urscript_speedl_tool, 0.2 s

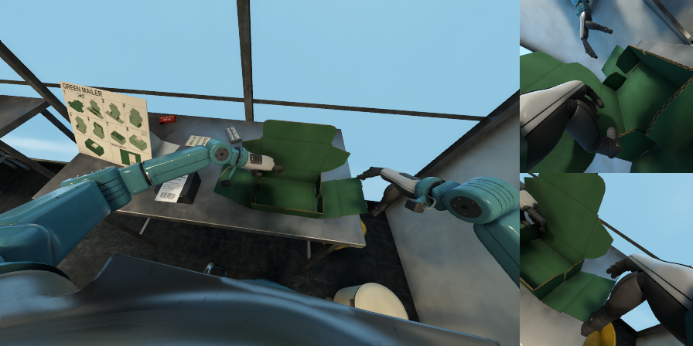R 325 452 263, -25 97 6, 0 -6 100, 96, tips 15 -12 123, 21 106 124, 4 106 125. L 34 521 387, 28 92 26, -96 28 3, 29, tips 16 -16 107, 16 -78 108, 7 -43 74. Base. Head 11 53. Camera 596, 0 80 60, 100 0 0

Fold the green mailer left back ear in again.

speedl(in_tool([-0.156, -0.103, 0.078, -0.51, 0.77, 0.45]), a=5) # right
rq_move(0) # right
set_thumb([0.000, 0.000, 0.000]) # right
set_index([0.000, 0.000, 0.000]) # right
set_middle([0.000, 0.000, 0.000]) # right
speedl(in_tool([0.000, 0.000, 0.000, 0.00, 0.00, 0.00]), a=5) # left
rq_move(168) # left
set_thumb([0.000, 0.000, 0.000]) # left
set_index([0.000, 0.000, 0.000]) # left
set_middle([0.000, 0.000, 0.000]) # left
set_base([0.000, 0.000, 0.00])
set_head([0.00, 0.00])
